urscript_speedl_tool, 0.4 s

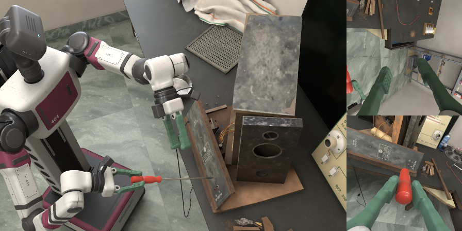R -201 1146 573, 88 42 22, 27 -5 -96, 21. L -55 934 574, 23 64 -73, 50 -72 -48, 48. Camera 1349, -6 81 58, 100 8 0

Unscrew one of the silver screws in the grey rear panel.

speedl(in_tool([-0.012, -0.007, 0.018, 0.00, 0.00, 0.00]), a=5) # right
rq_move(255) # right
speedl(in_tool([0.000, 0.000, 0.000, 0.00, 0.00, 0.00]), a=5) # left
rq_move(132) # left
